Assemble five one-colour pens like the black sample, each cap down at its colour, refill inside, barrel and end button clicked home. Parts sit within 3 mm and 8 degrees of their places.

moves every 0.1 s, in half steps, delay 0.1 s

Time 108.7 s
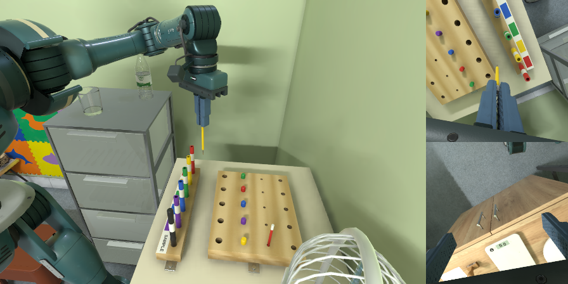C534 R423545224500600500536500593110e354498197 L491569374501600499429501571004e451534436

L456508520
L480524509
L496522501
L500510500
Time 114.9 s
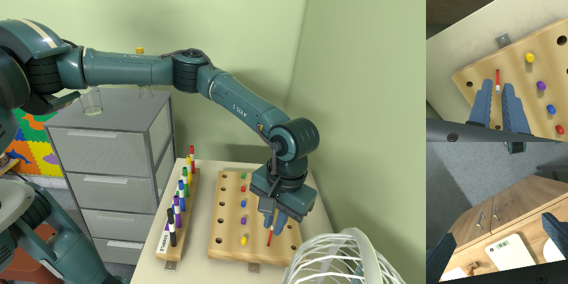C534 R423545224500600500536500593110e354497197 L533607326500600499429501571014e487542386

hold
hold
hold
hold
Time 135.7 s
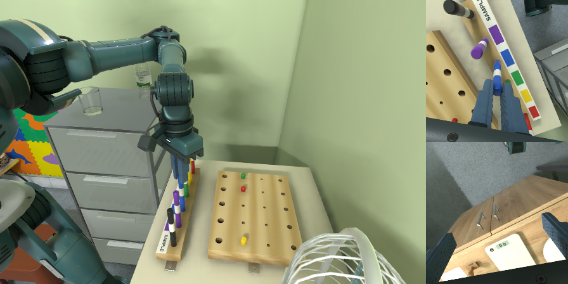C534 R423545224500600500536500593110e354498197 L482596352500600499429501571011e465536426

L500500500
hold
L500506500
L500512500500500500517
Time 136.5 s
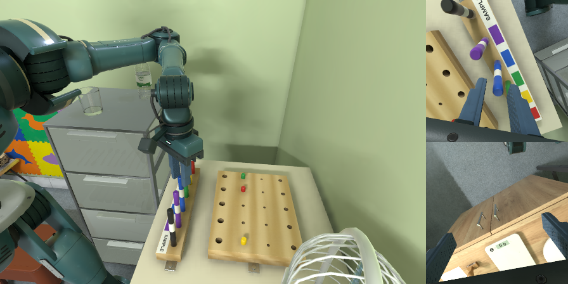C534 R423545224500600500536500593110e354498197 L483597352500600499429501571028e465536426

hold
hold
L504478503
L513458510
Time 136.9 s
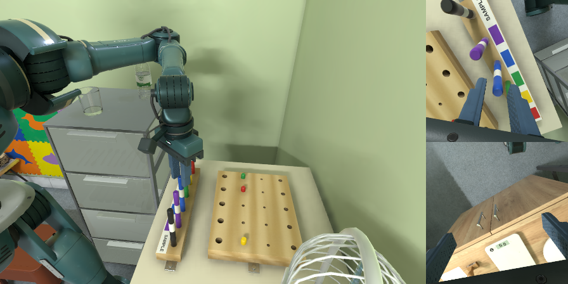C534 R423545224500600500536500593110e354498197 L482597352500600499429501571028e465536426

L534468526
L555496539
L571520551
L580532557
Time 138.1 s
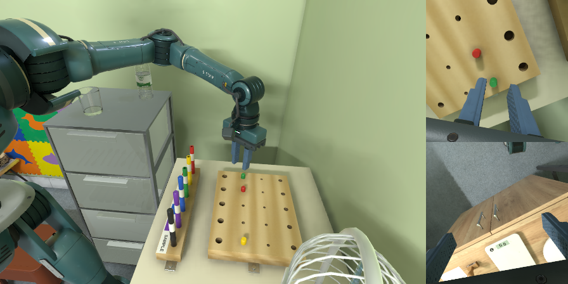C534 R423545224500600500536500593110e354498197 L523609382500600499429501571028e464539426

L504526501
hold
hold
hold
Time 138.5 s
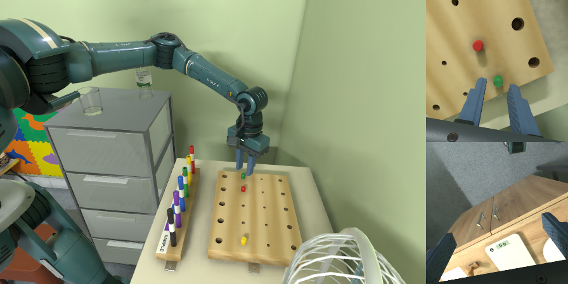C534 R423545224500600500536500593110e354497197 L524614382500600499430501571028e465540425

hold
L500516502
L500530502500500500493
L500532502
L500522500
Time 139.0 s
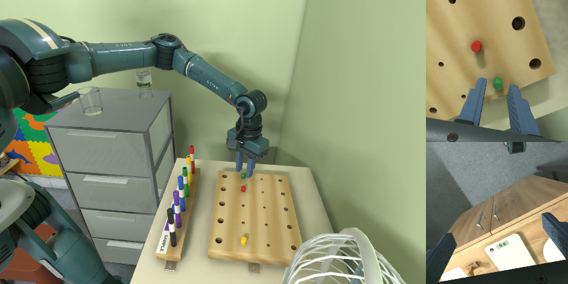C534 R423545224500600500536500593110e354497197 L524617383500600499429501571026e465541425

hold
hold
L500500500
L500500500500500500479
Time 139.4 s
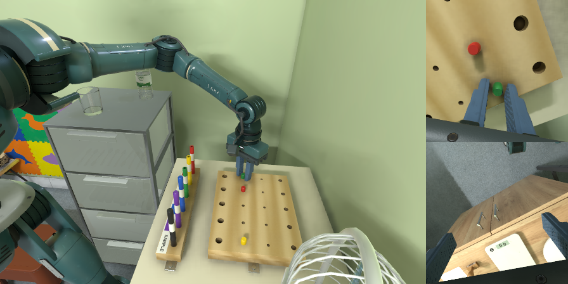C534 R423545224500600500536500593110e354497197 L524620383500600499430501571021e466541425

hold
hold
hold
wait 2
L496474497
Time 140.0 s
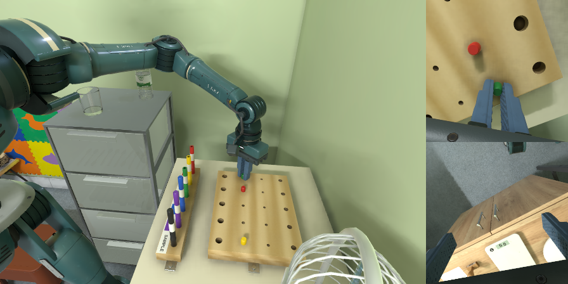C534 R423545224500600500536500593110e354497197 L524620383500600499430501571011e466541425

L489446494
L468428485
L445428477
L430434469
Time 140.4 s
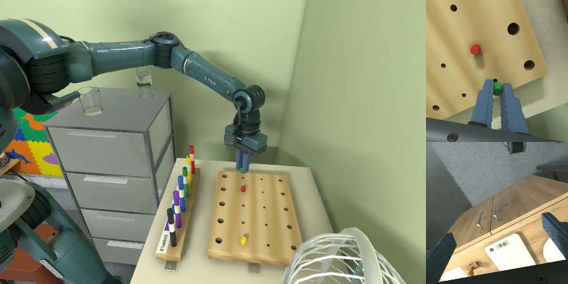C534 R423545224500600500536500593110e354497197 L520608380501600499430501571011e461538429

L422442466
L419448463
L417448461
L415450461
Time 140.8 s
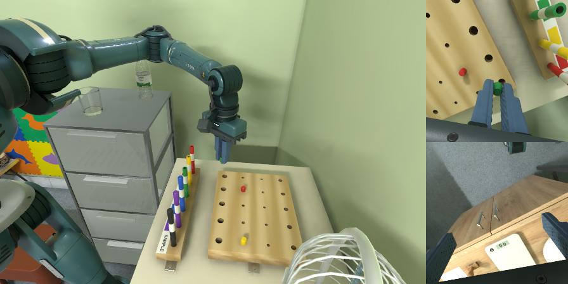C534 R423545224500600500536500593110e354497197 L503596373501600499430501571011e456536433

L419454463
L428470469
L440488472
L464512482
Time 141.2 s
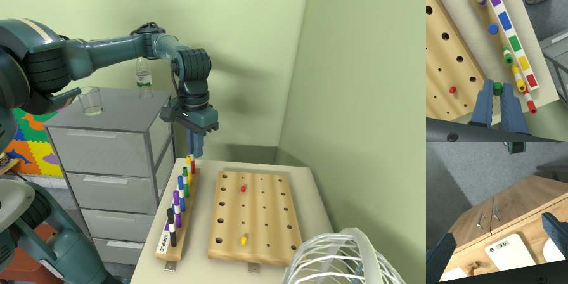C534 R423545224500600500536500593110e354497197 L487588366501600499430501571011e454535434

L485526492
L496520497
hold
hold
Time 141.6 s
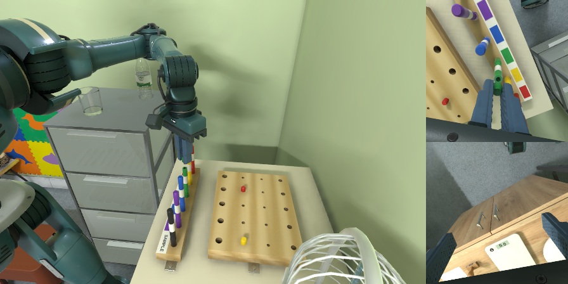C534 R423545224500600500536500593110e354497197 L484591364500600499430501571011e454536434

L500510502
L500518502
L500518502
L500512500
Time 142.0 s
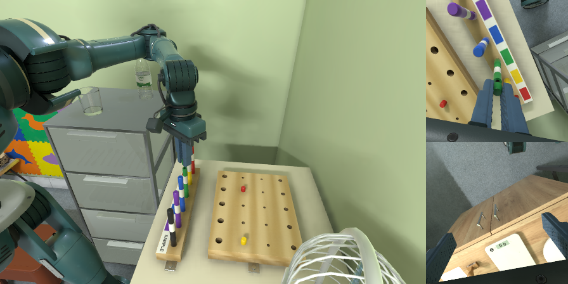C534 R423545224500600500536500593110e354497197 L484594364500600499430501571011e454536434

L500510500
L500510500
L502512500
L500512500
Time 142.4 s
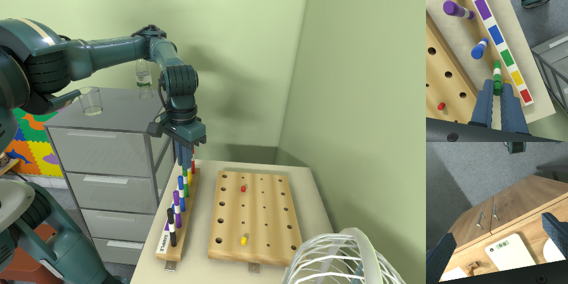C534 R423545224500600500536500593110e354497197 L484596364500600499430501571011e454537434

L500508500
hold
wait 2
L500514500
L500520500
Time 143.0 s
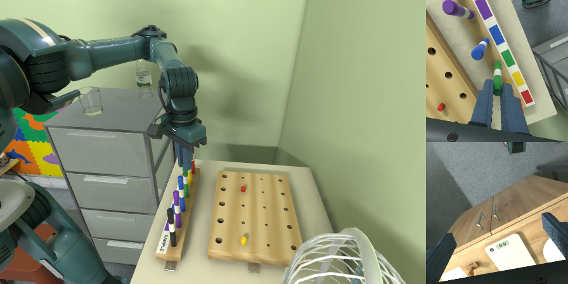C534 R423545224500600500536500593110e354497197 L484597364501600499430501571011e454537434

L498524502
L497528504
hold
hold
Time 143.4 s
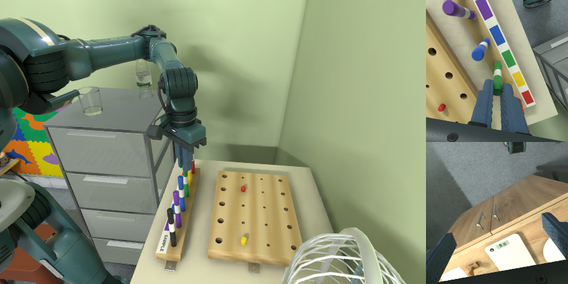C534 R422545224500600500536500593110e354497197 L484597364501600499430502571011e454537434

L498516502
L498504502
L500496502
L500490502
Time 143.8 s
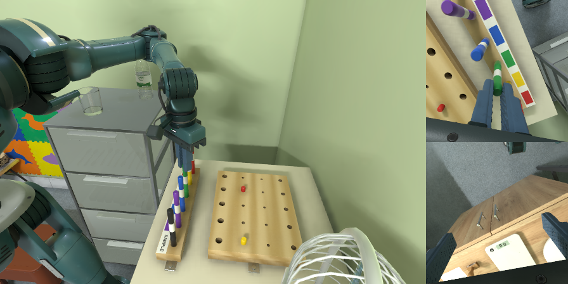C534 R423545224500600500536500593110e354498197 L484597364500600499430501571011e454537434

L500488500
hold
hold
hold
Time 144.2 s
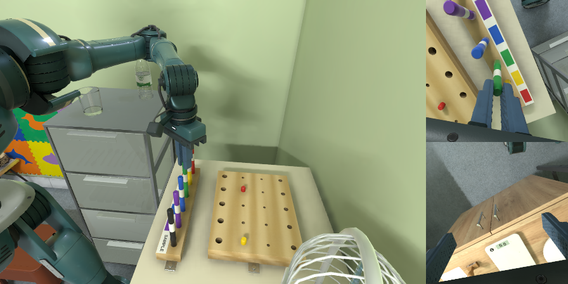C534 R423545224500600499536500593110e354497197 L484596364500600499430501571011e454537434

L500508500
L500514500500500500517
hold
hold
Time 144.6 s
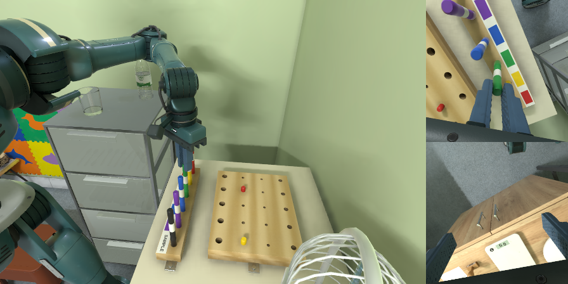C534 R423545224500600500536500593110e354497197 L484597364500600499430501571022e454537434

hold
hold
hold
hold
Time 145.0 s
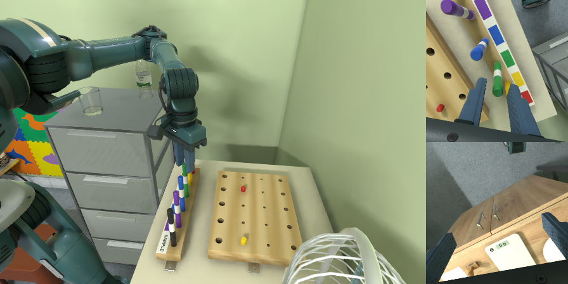C534 R423545224500600500536500593110e354497197 L484597364500600499430501571028e454537434

hold
Re500502500 L505474497e505488497
L512452488
L529456468
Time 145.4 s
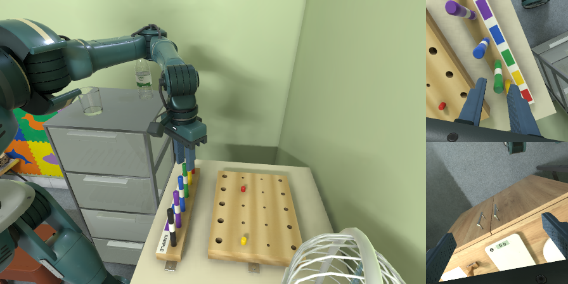C534 R423545224500600500536500593110e354498197 L485592363500600499429501571028e455535433

L548478449
L565506435
L568530430
L568542428
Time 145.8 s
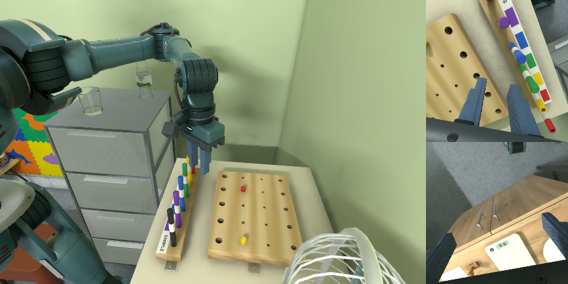C534 R423545224500600499536500593110e354498197 L497592351500600499429500571028e469535421

L570546428e559508422
L570546428e553508419
L570548430
L565554435
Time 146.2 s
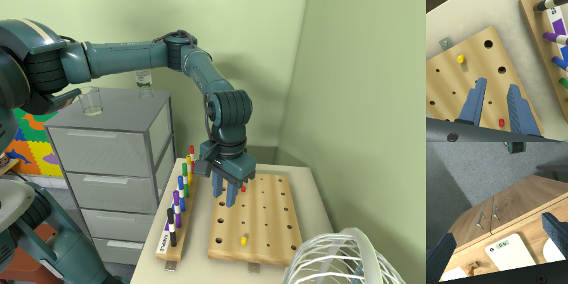C534 R423545224500600499536500593110e354498197 L511602335499600499429500571028e481537404

L555558444
L534554465
L517544484
L505526497
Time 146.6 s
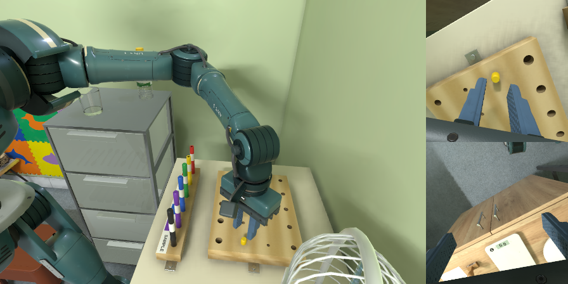C534 R423545224500600499536500593110e354498197 L519613327499600499429500571028e485542393

hold
hold
hold
L502518502
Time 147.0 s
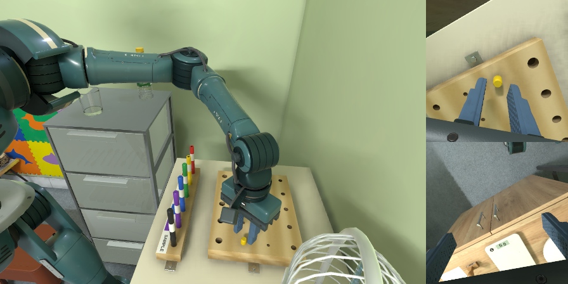C534 R423545224500600500536500593110e354498197 L519614327500600499430501571028e485543393

L501532504500500500493
L499532504
L500520502
L500510500
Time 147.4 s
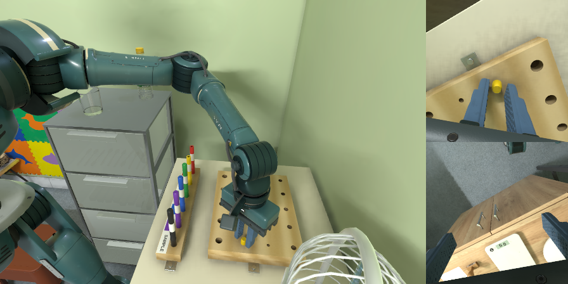C534 R423545224500600500536500593110e354498197 L519619328500600499430501571021e485545393

hold
hold
L500500500500500500479
hold
hold
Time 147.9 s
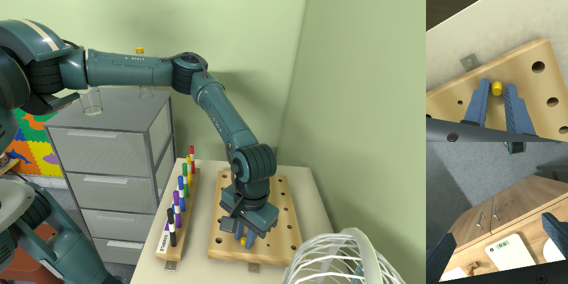C534 R423545224500600500536500593110e354498197 L519620328500600499430501571017e485545393

hold
hold
hold
L499472504
L495442509
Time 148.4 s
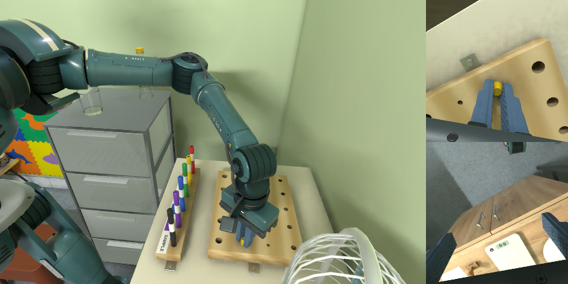C534 R423545224500600500536500593110e354498197 L519618328500600499430501571011e485545393

L479424529
L462426551
L451438569
L446450577
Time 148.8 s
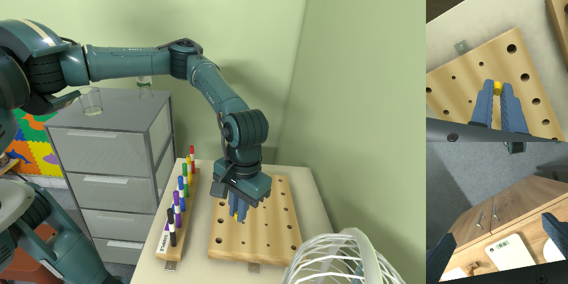C534 R423545224500600500536500593110e354498197 L513603337501600499430501571011e480538406

L443458580
L441462582
L440464584
L440464584
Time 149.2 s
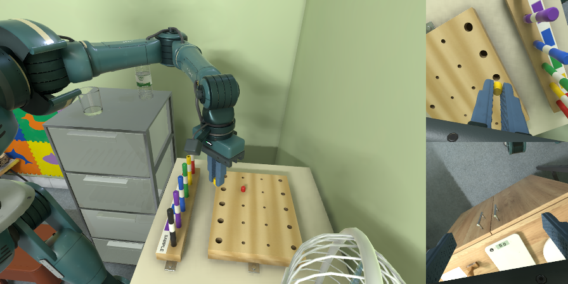C534 R423545224500600500536500593110e354498197 L500594355501600499430501571011e467536423

L440464584
L441468582
L446480575
L456494562
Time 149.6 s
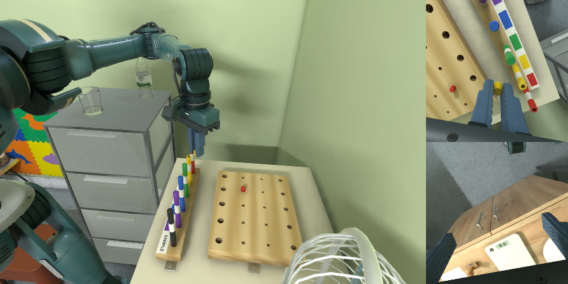C534 R423545224500600500536500593110e354498197 L488588372501600499429501571011e450536437

L474514538
L489528517
L497524504
hold
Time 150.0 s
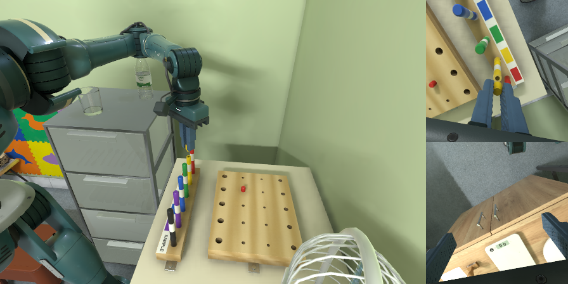C534 R423545224500600500536500593110e354498197 L485591377500600499430501571011e443536440

hold
hold
L502506500
L502514500
L502516500
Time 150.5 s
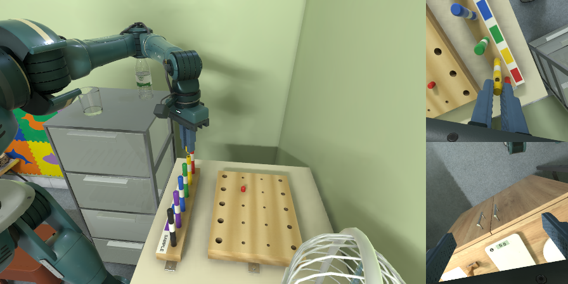C534 R423545224500600500536500593110e354498197 L485592377500600499430501571011e443536440

L500512500
L500510500
L500510500
L500512500
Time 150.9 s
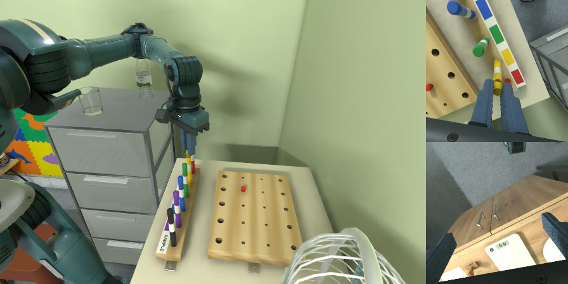C534 R423545224500600500536500593110e354498197 L485595377500600499430501571011e443536440

L500512500
L500508500
hold
hold
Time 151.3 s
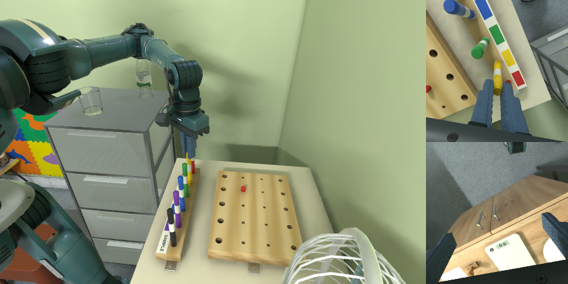C534 R423545224500600500536500593110e354498197 L485597377500600499430501571011e443537440

L500512500
L500518500
L500522502
L500524502
hold
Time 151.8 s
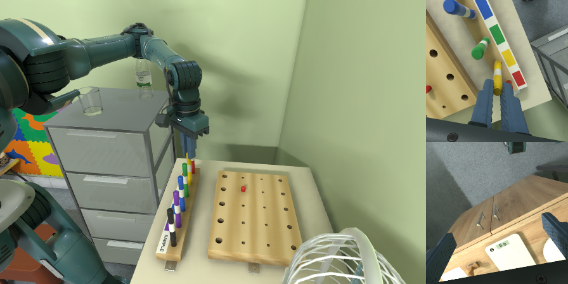C534 R422545224500600500536500593110e354498197 L485597377501600499430501571011e444536440

hold
L500514502
L498504502
L500496502
L500488500
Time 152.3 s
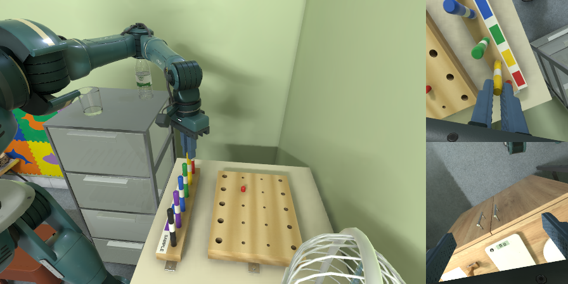C534 R423545224500600500536500593110e354498197 L485597377500600499430501571011e443537440

L500488500
hold
hold
L500506500
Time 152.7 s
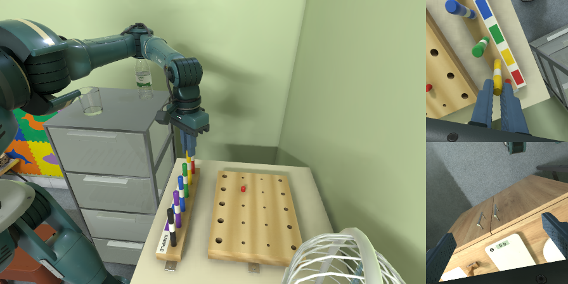C534 R423545224500600499536500593110e354498197 L485595377500600499430501571011e443537440

L500512500500500500517
L500510500
hold
hold
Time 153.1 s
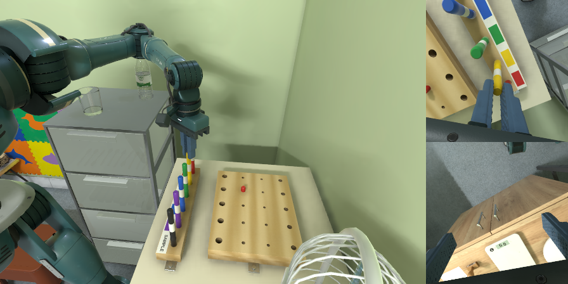C534 R423545224500600500536500593110e354498197 L485597377500600499430501571011e443537440

hold
hold
hold
hold
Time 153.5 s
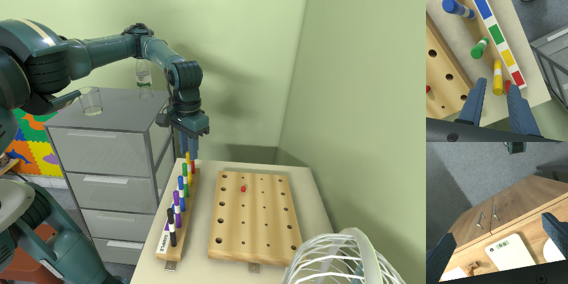C534 R423545224500600500536500593110e354498197 L485597377500600499430501571028e443537440

hold
hold
hold
hold
L506474499
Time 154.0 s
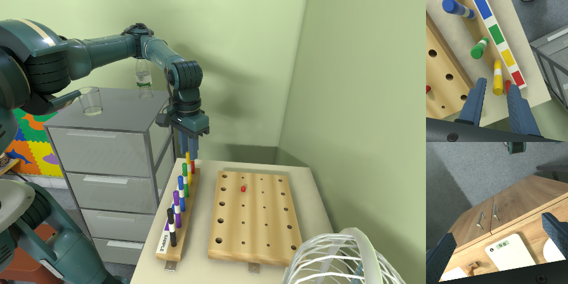C534 R423545224500600500536500593110e354498197 L485597377500600499430501571028e443537440

L517454497
L542464490
L567494484
Re502500500 L588522481e564494463
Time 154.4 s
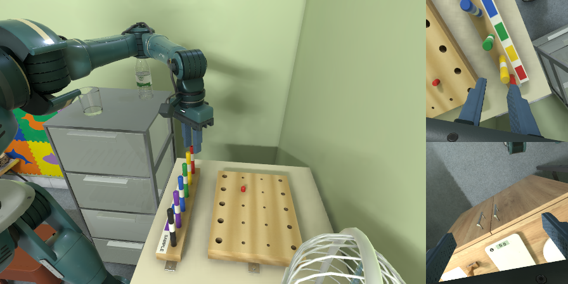C534 R423545224500600500536500593110e354498197 L491591376500600499430501571028e450536437

L596538478
L598544479
L594552478
L584562481
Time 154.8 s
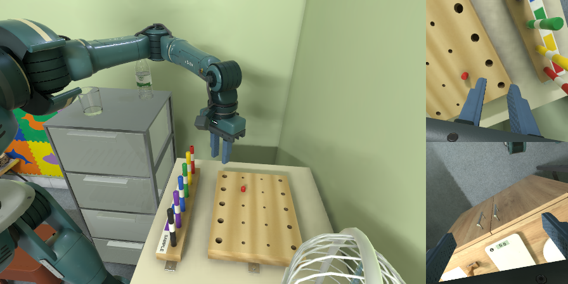C534 R423545224500600499536500593110e354498197 L511598371500600499429500571028e464536427

L567570486
L540564492
L517550497
L502528500
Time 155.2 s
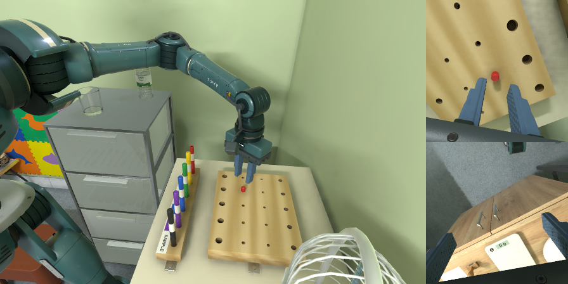C534 R423545224500600500536500593110e354498197 L523612368500600499430500571028e470540420

L500510502
hold
hold
L500516500
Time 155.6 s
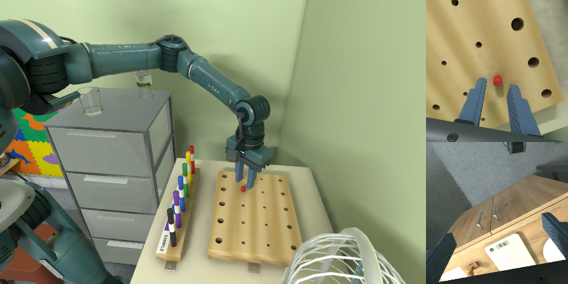C534 R423545224500600500536500593110e354498197 L523614369500600499430501571028e470540420

L500532502500500500493
L500532502
L500522500
hold
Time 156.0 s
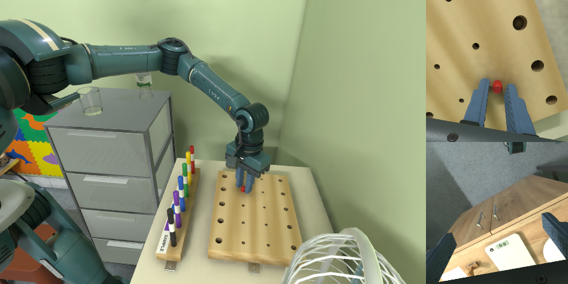C534 R423545224500600500536500593110e354498197 L523620369500600499430501571021e471542419

hold
hold
L500500500500500500479
hold
hold
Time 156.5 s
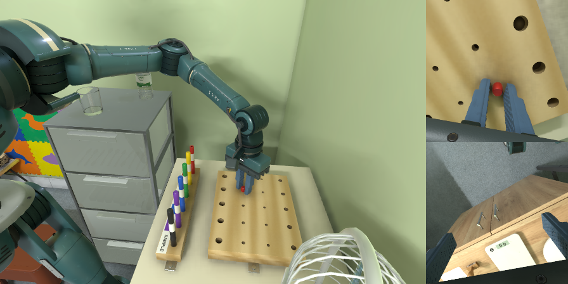C534 R423545224500600500536500593110e354498197 L523620369500600499430501571012e471542419

hold
hold
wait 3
L498474502
L491446505
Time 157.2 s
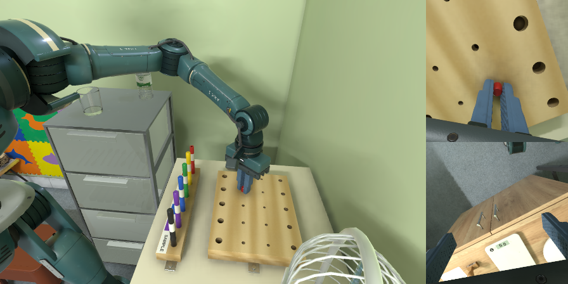C534 R423545224500600500536500593110e354498197 L523618369500600499430501571011e471542419

L471430516
L449428529
L434434536
L427440539
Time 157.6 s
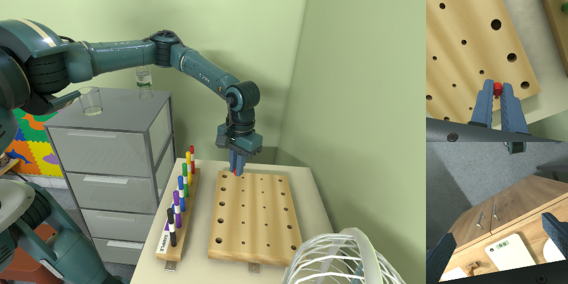C534 R423545224500600500536500593110e354498197 L514603374501600499430501571011e462538428

L425446541
L425450543
L423452543
L425456541
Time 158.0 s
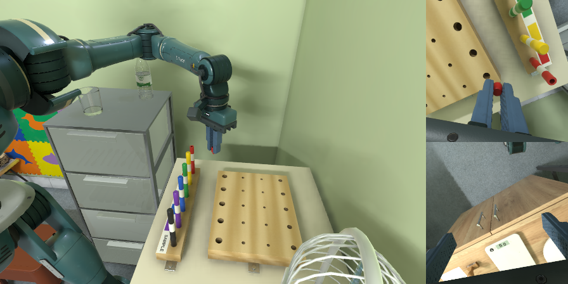C534 R423545224500600500536500593110e354498197 L498592383501600499430501571011e446536439

L434470536
L445488530
L467510517e462508512
L487524506
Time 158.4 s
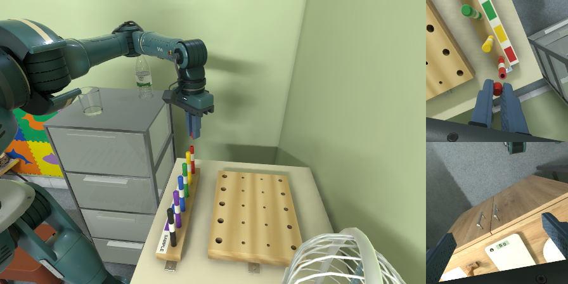C534 R423545224500600500536500593110e354498197 L486589389501600499430501571011e434537444

L498520502
hold
L500502500
hold
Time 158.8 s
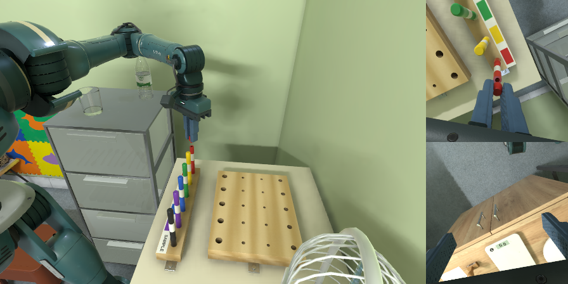C534 R423545224500600500536500593110e354498197 L486591389500600499430501571011e434537444

L500502500
L502508500
L502516502
L500516502
L500512500
